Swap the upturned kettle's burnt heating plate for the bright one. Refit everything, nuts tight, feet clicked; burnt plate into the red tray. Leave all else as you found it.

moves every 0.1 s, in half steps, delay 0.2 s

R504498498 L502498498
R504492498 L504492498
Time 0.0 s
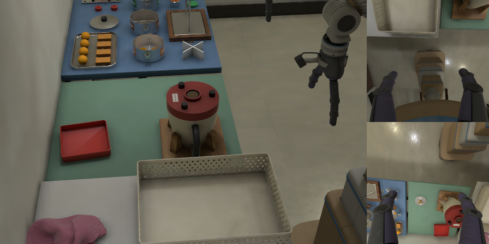C540 R560687608500600500515500401126t500426646i500574647e615618616 L585695498500600500485500599126t500575646i500426647e623620455

R504476498e496482494 L504476498e502482504
R504458498e496466496 L504460498e502464504
R502448498e494456496 L504450498e504456506
R502452498e494460494 L504454498e504458508
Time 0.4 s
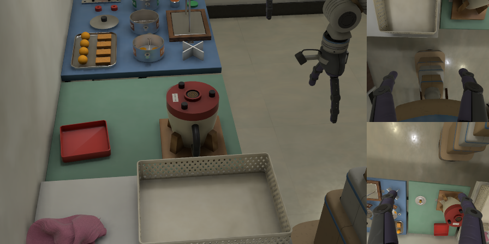C540 R560685608500600500515500401126t500426646i500574647e615617616 L585693498500600500485500599126t500575646i500426647e623618455

R502458498e496462498 L502458498e502460506
R502468496e496468504 L502468498e496466502
hold
L502498498
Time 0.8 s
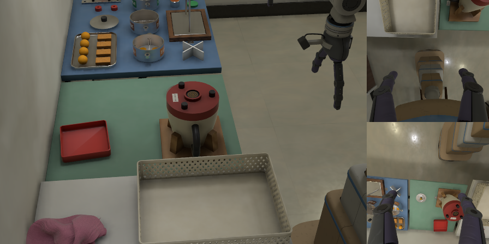C540 R560675608500600500515500401126t500426646i500574647e615607615 L585683498500600500485500599126t500575646i500426647e624608456

R504498498
hold
R504496498
hold
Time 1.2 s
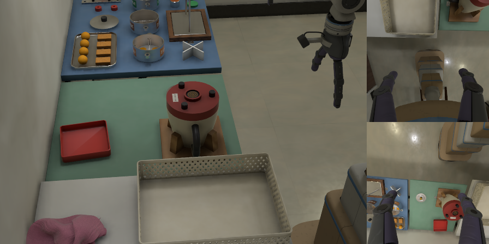C540 R560674608500600500515500401126t500426646i500574647e615605616 L585682498500600500485500599126t500575646i500426647e624606456

B503495505
B508487512
L500498500 B513478519
B517470526
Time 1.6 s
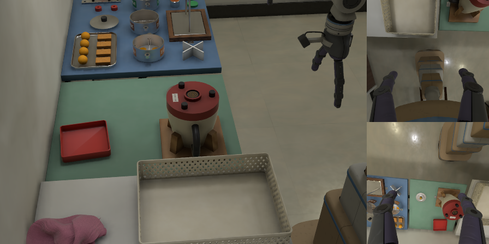C540 R559673608500600500516500401126t500426646i500574647e613605617 L585681498500600500484500599126t500575646i500426647e624606456

B522463534
B526456540
B529452543
B533448547
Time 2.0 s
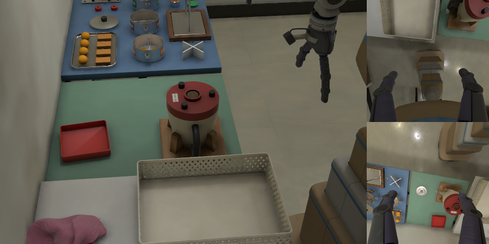C540 R543674610500600500523500403126t500426646i500574647e596605623 L577681502500600500477500597126t500575646i500426647e619606464

B534445550
B535443552
B536442553
B535444551
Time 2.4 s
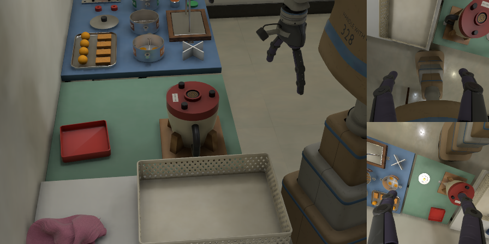C540 R509674611500600500538500408126t500426646i500574647e564605631 L560681510500600500462500592126t500575646i500426647e609606477

B533447548
B532449547
B528455541
B524460536
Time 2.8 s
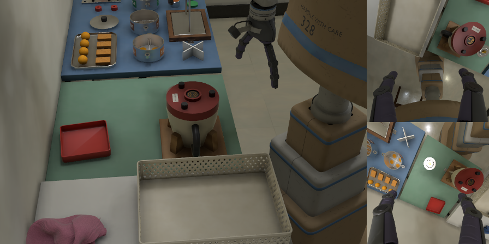C540 R477674606500600500552500415126t500426646i500574647e528605635 L543681515500600500448500585126t500575646i500426647e597606489

B520467530
B515474524
B510482516
B505491508
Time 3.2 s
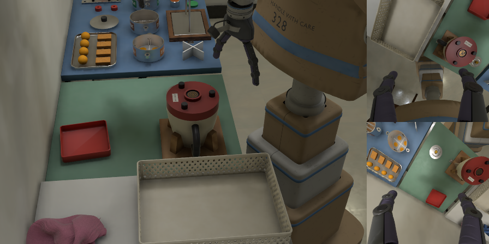C540 R456674600500600500561500420126t500426646i500574647e502605634 L531681516500600500439500579126t500575646i500426647e587605496

hold
hold
hold
hold
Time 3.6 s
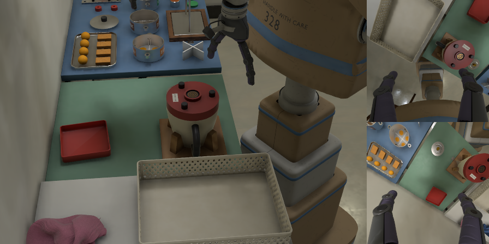C540 R452674599500600500562500422126t500426646i500574647e495605633 L529681516500600500437500578126t500575646i500426647e584605498

hold
hold
hold
hold
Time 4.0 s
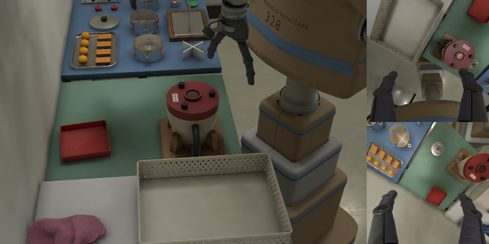C540 R452674599500600500562500422126t500426646i500574647e495605633 L529681516500600500438500578126t500575646i500426647e584606499

hold
hold
hold
hold
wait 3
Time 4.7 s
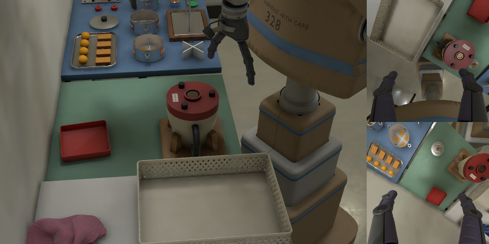C540 R452674599500600500562500422126t500426646i500574647e495605633 L529681516500600500438500578126t500575646i500426647e584606499

hold
Rt500501500i500499500 L506498496
R504498500t500512500i500488500 L523498479
R504500500 L542498458
R504498498t500511499i500489499 L561498435
R504496498t500507499i500490499 L574498422
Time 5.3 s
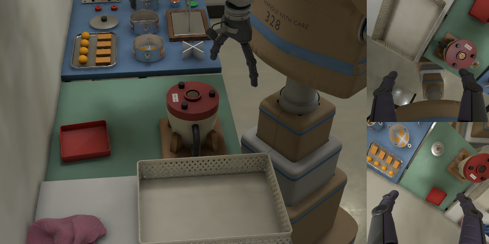C540 R452674599500600500562500422118t500432647i500567647e495605633 L532681513500600500438500578126t500575646i500426647e585605497

Rt500506500i500489500 L578498420
Rt500505500i500488500 L578498420
Rt500506500i500488499 L576498422
Rt500507500i500488494 L574498422e574496462
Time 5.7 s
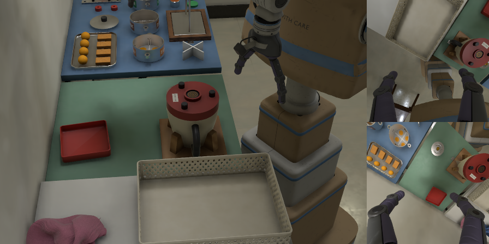C540 R452674598500600500562500422094t500443646i500554647e495605633 L547682496500600500438500578126t500575646i500426647e598604480

R504496500t500508500i500488489 L561498437e563490481
Rt500508500i500487486 L549496452e547494488
Rt500508497i500489489 L527498475
Rt500508493i500496494
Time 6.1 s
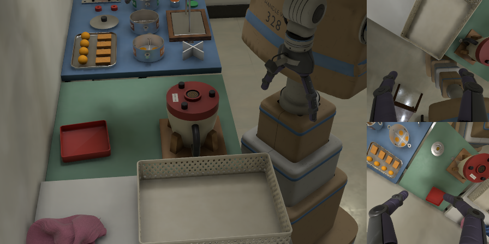C540 R452674599500600500562500422069t500451646i500537639e495605633 L561681481500600500438500578126t500575646i500426647e615603470

Rt500508490i500497498
Rt500512487
Rt500511491i500498500
Rt500510499i500490497
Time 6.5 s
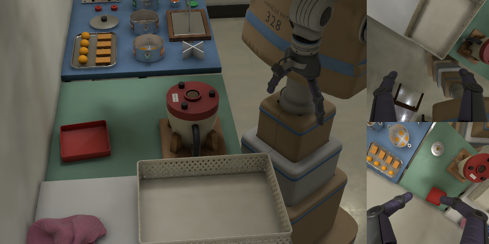C540 R452674599500600500562500422051t500462638i500530631e495605633 L563682479500600500438500578126t500575646i500426647e618603469

R506496500t500494505i500499500 L504496500
R506494500t500497499 L504494500
Rt500499495
Rt500504495
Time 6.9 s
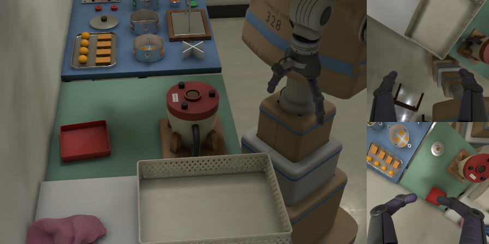C540 R452674599500600500562500422040t500468635i500525630e495605633 L563681479500600500438500578126t500575646i500426647e618603470

R504498500t500501499i500499500
Rt500502500i500501500
hold
R502496504i500501500
R499494512496502502500 L504498500
R495492520494504504500
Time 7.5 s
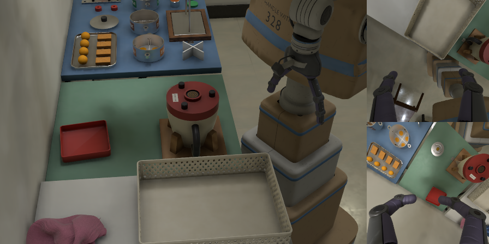C540 R452674599500600500562500422040t500471630i500528631e495605633 L563681479500600500437500578126t500575646i500426647e618603470

R492490530492504506500e508500534
R492492538488504505500e512502547
R490494542484506507500e513510559
R490496544482506507500e512518569
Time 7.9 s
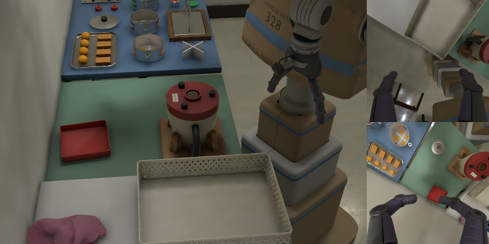C540 R451672603498600496561498421040t500471630i500528631e496605639 L563681479500600500438500578126t500575646i500426647e618603470

R492502542478506507500e514526575
R494510538474504509500e516536581
R499516528472502507500e514550581
R501522514468502506500e510562579
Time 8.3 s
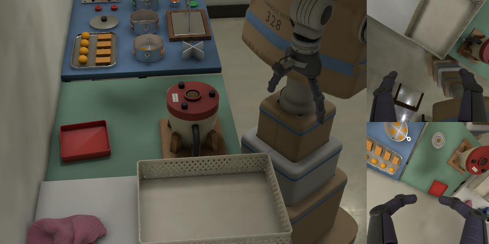C540 R448673611493598481557489419040t500471630i500528631e499609655 L563681479500600500438500578126t500575646i500426647e618603470

R506532498464504502500e506576574
R513542479460506496500e499592564
R522554459459508486500e487606549
R531562440461510474500e476616531
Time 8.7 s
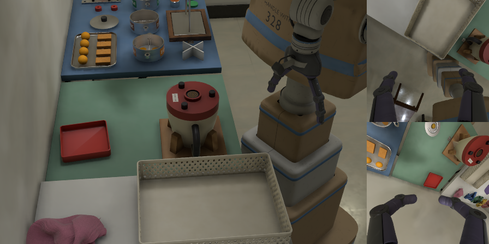C540 R447677615488591461557474422040t500471630i500528631e502622673 L563681479500600500438500578126t500575646i500426647e618603470

R544566418464510462500
R561562397470506454500
R579552376479500451500e444608457
R599542359487492447500e436600429
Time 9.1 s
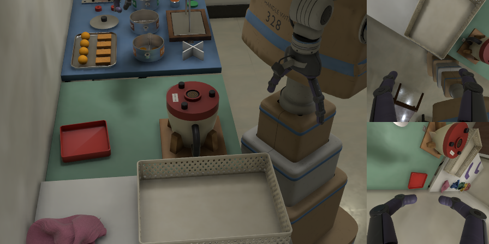C540 R454692601500575434542440432040t500471630i500528631e498647680 L563681479500600500438500578126t500575646i500426647e618603470

R612522354496482454500e433572404
R625508360506476462500e434544388
R637498373513470473500e438520375
R638494395521470485500e447496367
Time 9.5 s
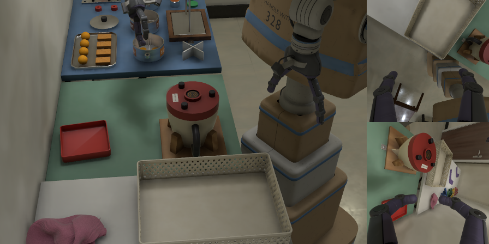C540 R474701571529562428519422441040t500471630i500528631e485667666 L563681479500600500437500578126t500575646i500426647e618603469

R636496419528470495500e459472364
R625502444532472506500e471452364
R606510467533478514500e486436377
R585518486535484522500e502426390
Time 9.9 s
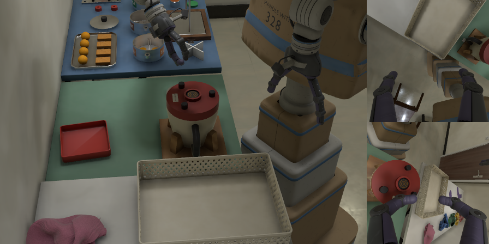C540 R504701548552567447523429433040t500471630i500528631e473667637 L563681479500600500437501578126t500575646i500426647e618603470

R562522499535488530500e511422396
R540524510532492534500e525422407
R521522517528494537500e532420422
R505522520524498537500e537428434
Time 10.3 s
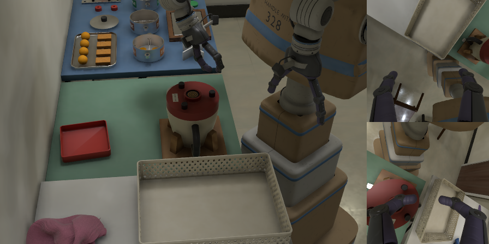C540 R523706544545585474542454422040t500471630i500528631e473652612 L563681479500600500437500578126t500575646i500426647e618603470

R493518520520502537500e539436444
R485512519516504533500e538444456
R481508517513504529500e534454468
R481504515509504524500e527466475
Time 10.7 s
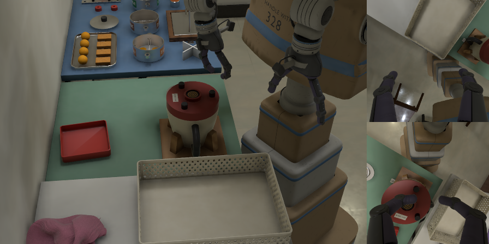C540 R524711547523597491552480417040t500471630i500528631e480635598 L563681479500600500438500578126t500575646i500426647e618602470

R485502511505502518500e521476483
R492500508503502510500e513486489
hold
hold
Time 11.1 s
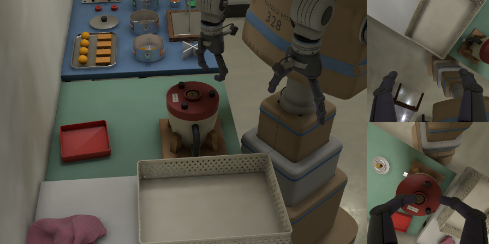C540 R519713551502600499552498414040t500471630i500528631e487627592 L563681478500600500438500578126t500575646i500426647e618603470

hold
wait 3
R500498504
hold
R500498504
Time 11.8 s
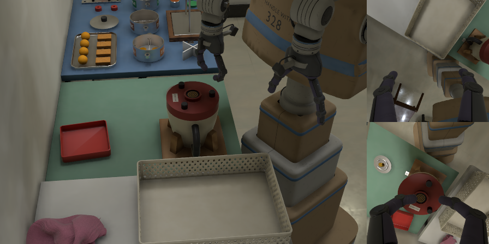C540 R518713551500600500551500414040t500471630i500528631e487627591 L563681478500600500438500578126t500575646i500426647e618602469

hold
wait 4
R506524502t500502499i500497499e507502490
R512552503t500506498i500491497e507514478
R512560501t500503499i500496499
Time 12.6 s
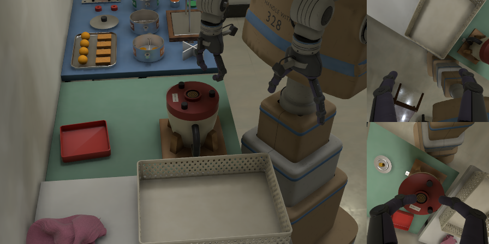C540 R518713552500600500551500414040t500471630i500528631e487627592 L563681478500600500438500578126t500575646i500426647e618602469

R510556503t500506498i500491497
R506548502t500498501i500504502
R502538502
R500526502
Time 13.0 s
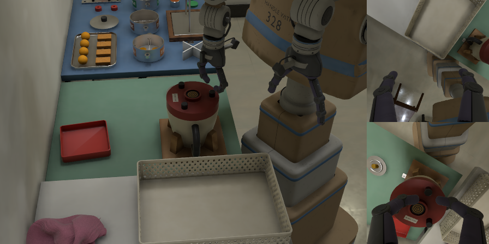C540 R520725551500600500551500414029t500476629i500522629e488632587 L563681478500600500437500578126t500575646i500426647e618603470

R502518504
Ri500501500
hold
hold
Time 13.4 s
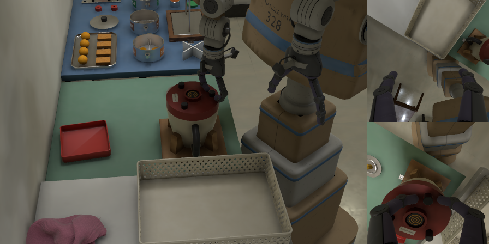C540 R520732551500600500551500414035t500474630i500525630e487637585 L563681478500600500438500578126t500575646i500426647e618603470

hold
R500498502t500505501i500496501
R500496502
Ri500496501
Rt500503500i500495500
Ri500495500
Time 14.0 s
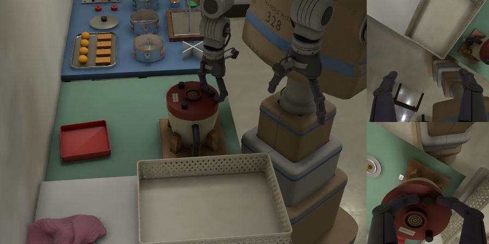C540 R520732551500600500551500414029t500477630i500523630e487637585 L563681478500600500437500578126t500575646i500426647e618603470

Rt500502500i500495500
Rt500503500i500495500
Rt500503500i500495500
Rt500503500i500499500
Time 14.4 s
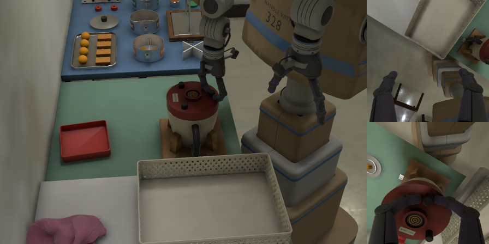C540 R520732551500600500551500414021t500480630i500518631e487637585 L563681478500600500438500578126t500575646i500426647e618603470

Rt500504500i500501500
Rt500503498i500493497
Rt500511492i500479487
Rt500518487i500469476
Rt500520485i500467472
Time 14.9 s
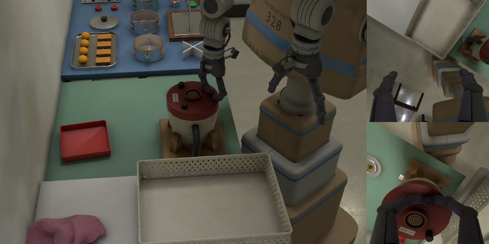C540 R520732551500600500551500414016t500484630i500517631e487637585 L563681478500600500438500578126t500575646i500426647e618603470

Rt500521485i500466472
hold
R502490504
R502484504
R502480504
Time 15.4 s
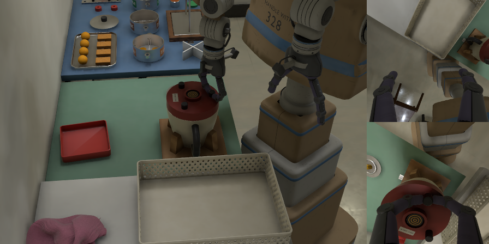C540 R520732551500600500551500414013t500485629i500515631e487637585 L563681478500600500438500578126t500575646i500426647e618603470

R502480502
R500482502
R500484502
R500488502
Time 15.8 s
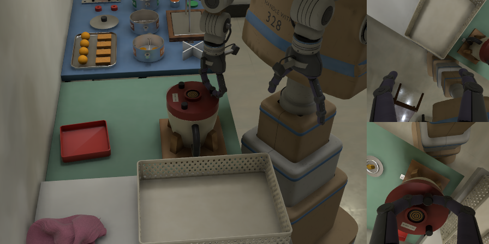C540 R521729552500600500551500414013t500485630i500514631e487635586 L563681479500600500438500578126t500575646i500426647e618603470

hold
hold
hold
R494474500500496502500t500518487i500469475
R480452499500486502500t500515490i500473480
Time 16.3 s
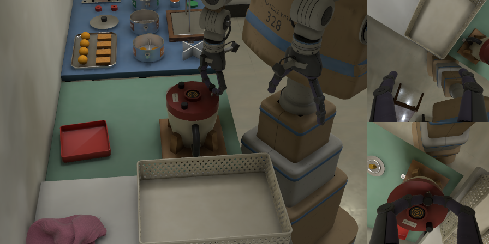C540 R520727552500600500551500414013t500485630i500514631e487634587 L563681478500600500437500578126t500575646i500426647e618603470

R444460495500458500500t500512492i500478484e492470538
R410482493500430500500t500510493i500480486e484484543
R394494491500418500500t500509494i500482488e482496537
R390498490500416500500t500509495i500483489e489500523
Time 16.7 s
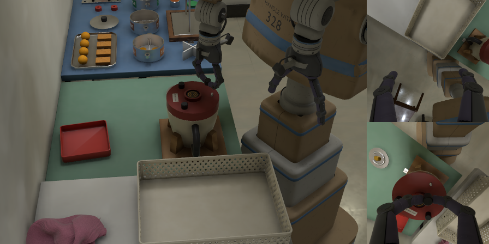C540 R517721551499600500559500419013t500485630i500514631e487629591 L563681478500600500438500578126t500575646i500426647e618603470

R390502490500416502500t500508496i500485491e493500514
R396508491500414502500e498504500
R404530491500408502500i500486491e499516486
R416554492498406502500t500507496e491542478
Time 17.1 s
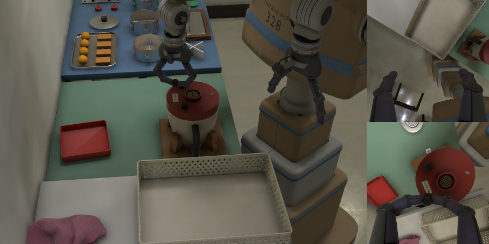C540 R491720548501600500597499474013t500484630i500514631e484628598 L563681479500600500437500578126t500575646i500426647e618603470

R436580495498406502500i500487492e483568479
R456598498498410502500e483586477
R468602496500416504500t500507497e489592475
R472606499500418504500e495592474
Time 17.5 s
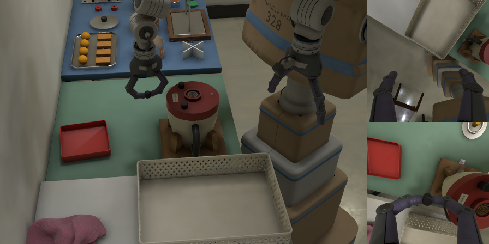C540 R472732546501600500591499542013t500484630i500513631e481636595 L563681478500600500438500578126t500575646i500426647e618602469

R480604499498428502500e501590476
R484604497498442502500e511594477
R492602500498464502500e517592477
R500588502
